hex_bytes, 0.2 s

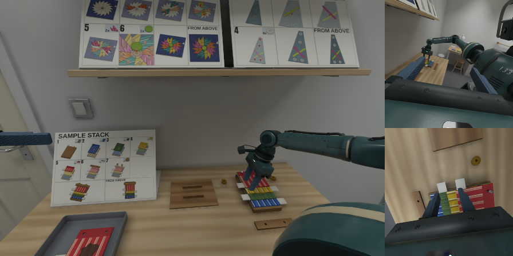R 233 448 476, -25 97 -2, -10 -1 100, 44. L -256 121 178, 98 7 19, 19 -3 -98, 110. Base. Camera 535, 0 39 92, 100 0 0

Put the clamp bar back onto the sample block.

7345F87C380E72F8009A0800800800800800800000800800800
